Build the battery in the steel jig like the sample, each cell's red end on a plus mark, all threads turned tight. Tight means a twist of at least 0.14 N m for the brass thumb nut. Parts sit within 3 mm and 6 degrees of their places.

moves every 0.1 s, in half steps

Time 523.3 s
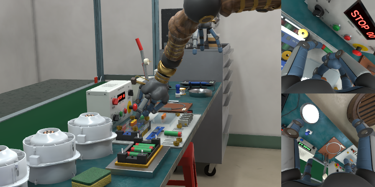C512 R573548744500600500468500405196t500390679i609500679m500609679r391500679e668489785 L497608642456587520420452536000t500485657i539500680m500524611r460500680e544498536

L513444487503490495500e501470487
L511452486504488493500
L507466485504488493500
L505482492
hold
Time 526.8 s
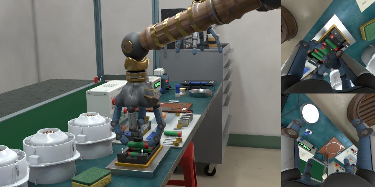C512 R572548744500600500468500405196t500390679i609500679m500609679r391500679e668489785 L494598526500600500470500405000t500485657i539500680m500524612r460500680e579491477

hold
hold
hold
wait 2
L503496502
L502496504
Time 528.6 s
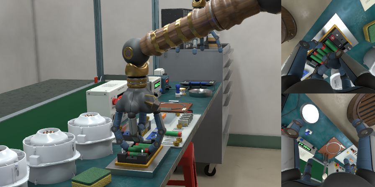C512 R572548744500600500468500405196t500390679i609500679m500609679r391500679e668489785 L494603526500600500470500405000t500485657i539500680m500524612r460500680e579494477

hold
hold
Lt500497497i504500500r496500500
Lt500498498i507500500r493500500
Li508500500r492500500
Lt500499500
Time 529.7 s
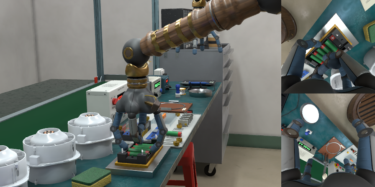C512 R573548744500600500468500405196t500390679i609500679m500609679r391500679e668489785 L494603526500600500470500405000t500487660i544500679m500524612r456500679e579494477

Lt500496495
hold
Lt500496495
Lt500497496
L507498500e495494504
L513498499t500498499
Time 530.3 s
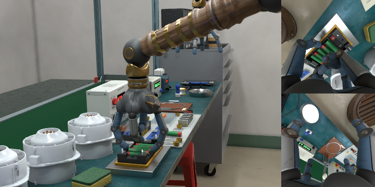C512 R572548744500600500468500405196t500390679i609500679m500609679r391500679e668489785 L495603526500600500470500405000t500484656i544500679m500524612r456500679e579494477

L511498498
L506498499t500499500
L500494500t500499501
L496490502
hold
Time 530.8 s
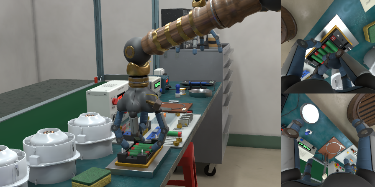C512 R573548744500600500468500405196t500390679i609500679m500609679r391500679e668489785 L495602526500600500470500405000t500486660i544500679m500525612r456500679e580493477

hold
Lt500498498
Lt500496495
L503494499
L503482499t500496495
L504468505t500497496
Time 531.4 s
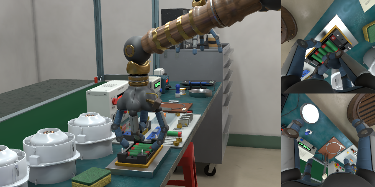C512 R572548744500600500468500405196t500390679i609500679m500609679r391500679e668489785 L495601526500600500470500405000t500485658i544500679m500524612r456500679e580492476

L511452524497502501500
Re496502500 L523442545496504502500t500498498e490460508
L536460570496504502500t500498499e483464515
L545484590494504501500t500499500e471484527
L547498598494506501500t500499500e464490534
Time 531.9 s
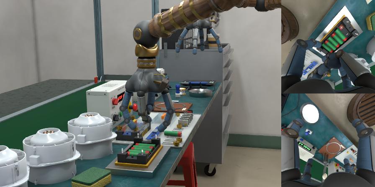C512 R573548744500600500468500405196t500390679i609500679m500609679r391500679e668489785 L502590541498600496467496406000t500485657i544500679m500525612r456500679e577483479

L548502596494506501500t500499501
L548498596494504501500
L546496595494504501500e455496549
L547498594494506501500
L548500596494506501500
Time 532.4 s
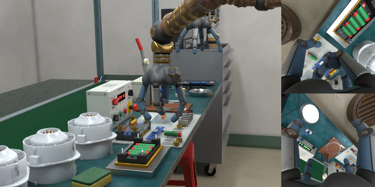C512 R573548744500600500468500405196t500390679i609500679m500609679r391500679e668488785 L513590565496600491463490408000t500487660i544500679m500524612r456500679e566481490

L548504596494504501500t500496495e451510566
L546506593493504503500e450510575
L539528577494504501500t500496495e456522569
L529548559497504501500t500497496
L517554530497504501500
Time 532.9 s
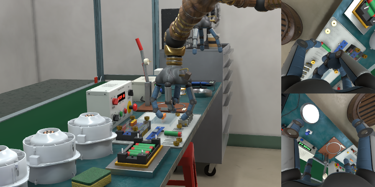C512 R573548744500600500468500405196t500390679i609500679m500609679r391500679e668488785 L525597591493599485459483410000t500485656i544500679m500524612r456500679e555486508

L507546507t500498498
L503526499t500498499
L501510498t500499500
Lt500499500
Lt500499501
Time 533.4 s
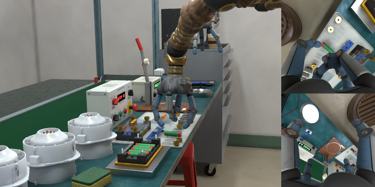C512 R573548744500600500468500405196t500390679i609500679m500609679r391500679e668489785 L526604592493599484458483411000t500485657i544500679m500525612r456500679e553491510

Lt500499501
hold
hold
hold
Lt500496495
L502500497
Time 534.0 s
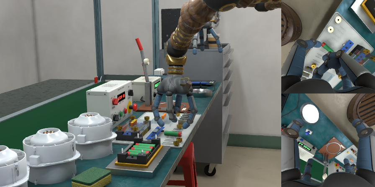C512 R573548744500600500468500405196t500390679i609500679m500609679r391500679e668489785 L526604592493599484458483411000t500486659i544500679m500524612r456500679e553491510

Lt500496494
Lt500497496
hold
Lt500498499
L501504498t500498500
L503514499499502502500t500499500
L502520501t500499501
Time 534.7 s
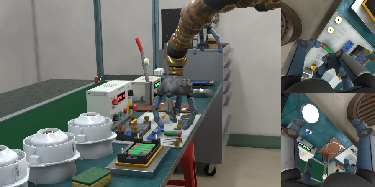C512 R573548744500600500468500405196t500390679i609500679m500609679r391500679e668489785 L526605591492598484458482411000t500485657i544500679m500525612r456500679e553492510

L503522499t500499501
L501518498e496510510
L501510498
L501504498
Lt500496495
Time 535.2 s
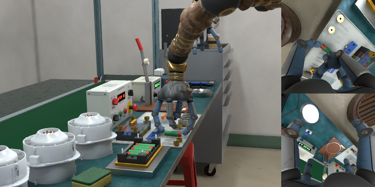C512 R573548744500600500468500405196t500390679i609500679m500609679r391500679e668488785 L526610592492598484458482411000t500487661i544500679m500524612r456500679e553495511

hold
Lt500496495
Lt500497496
Li493500500r507500500
Lt500498499
hold
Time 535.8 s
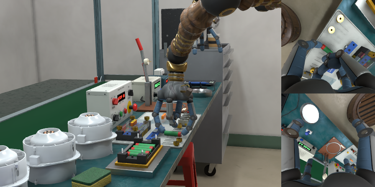C512 R573548744500600500468500405196t500390679i609500679m500609679r391500679e668488785 L526610592492598484458482411000t500485656i541500679m500525612r459500679e553495511

Lt500499500i494500499r506500499
Lt500499500i491500498r509500498
Li488500497r512500497
Lt500497496i487500497r513500496
Lt500496495i486500496r515500495
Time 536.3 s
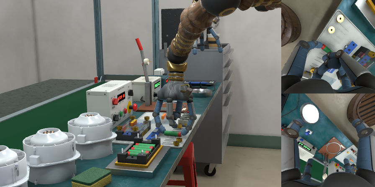C512 R573548744500600500468500405196t500390679i609500679m500609679r391500679e668488785 L526610592492598484458482411000t500486657i540500680m500524612r460500680e553494511

Li485500495r516500494
hold
hold
L503488499
L503474499
L501456498
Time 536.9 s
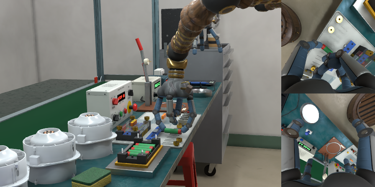C512 R573548744500600500468500405196t500390679i609500679m500609679r391500679e668488785 L526606592492598484458482411000t500485656i540500680m500524612r460500680e553493511

L499444497500498500500
L499450494498498499500
Re496502500 L500464493e499474502
L499480494
L499494497499500502500
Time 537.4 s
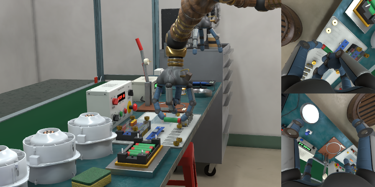C512 R573548744500600500468500405196t500390679i609500679m500609679r391500679e668488785 L525596591492598483458482411000t500485656i540500680m500524612r460500680e554486509

hold
hold
L498486492500498500500
L491474480
L481470455497498501500
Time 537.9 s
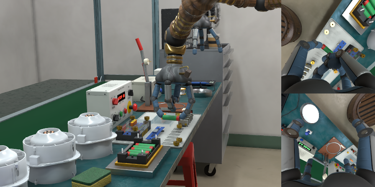C512 R573548744500600500468500405196t500390679i609500679m500609679r391500679e668488785 L524593587492598482459481411000t500485656i540500680m500525612r460500680e555484508

L472470432497496501500
L462480417497496501500e527478458
L457494407496496502500e525482464
L455500406494496501500e525490464
L455498406494494501500e523494467
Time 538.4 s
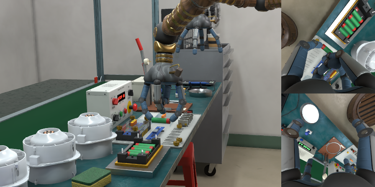C512 R573548744500600500468500405196t500390679i609500679m500609679r391500679e668488785 L512590563492597478463477410000t500485656i540500680m500524612r460500680e563478496

L457498407496494502500e525494468
L460498406495496504500e523498472
L460498406495496504500e520502475
L457496407495496504500e517500480
L457500407496496502500e516502482
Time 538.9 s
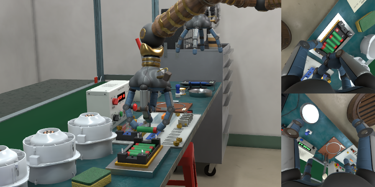C512 R573548744500600500468500405196t500390679i609500679m500609679r391500679e668488785 L500590536491596474468473409000t500485656i540500680m500525612r460500680e570477486

L456500408496496502500e514500485
L462510414495496504500
L469524429495496504500
L481534455496498502500
L492536479
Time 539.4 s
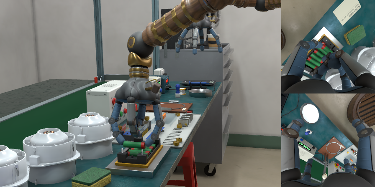C512 R573548744500600500468500405196t500390679i609500679m500609679r391500679e668489785 L491596518491595471471470409000t500485656i540500680m500524612r460500680e573481483

L498522492
L503508499
L503500502499498502500
hold
hold
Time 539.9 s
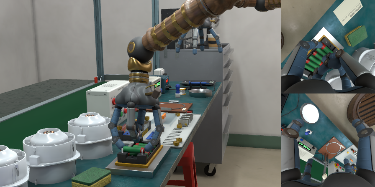C512 R573548744500600500468500405196t500390679i609500679m500609679r391500679e668489785 L491599517491595471472469409000t500485656i540500680m500525612r460500680e573483483

hold
hold
hold
L502496501
hold
L502496501
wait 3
L503506502
